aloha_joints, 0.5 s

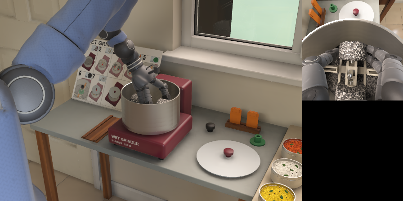R joints -21 131 -18 121 -68 8 -1, 369 -756 153, -39 -38 -84, -58 81 -10, 73, tips 0 -48 176, 15 47 178, -15 47 178. Torso joints 596. Base. Camera -814 -158 867, 81 -38 -46, -43 -90 -2
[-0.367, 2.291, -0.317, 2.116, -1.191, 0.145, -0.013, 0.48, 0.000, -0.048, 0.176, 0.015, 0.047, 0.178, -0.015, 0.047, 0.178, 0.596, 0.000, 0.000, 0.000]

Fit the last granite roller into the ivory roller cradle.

[-0.375, 2.286, -0.314, 2.114, -1.189, 0.139, -0.010, 0.38, 0.000, -0.018, 0.169, 0.015, 0.023, 0.174, -0.015, 0.023, 0.174, 0.596, 0.000, 0.000, 0.000]
